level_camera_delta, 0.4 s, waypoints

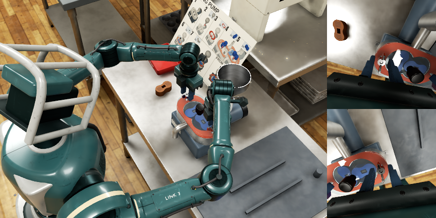R 185 1003 703, 0 100 1, 37 1 -93, 34. L 95 1004 861, 1 100 -1, 61 -1 -79, 34. Base. Camera 1172, 0 79 62, 100 0 0

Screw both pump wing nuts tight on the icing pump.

R504499497500500500526 L495499502500500500526 B500500500
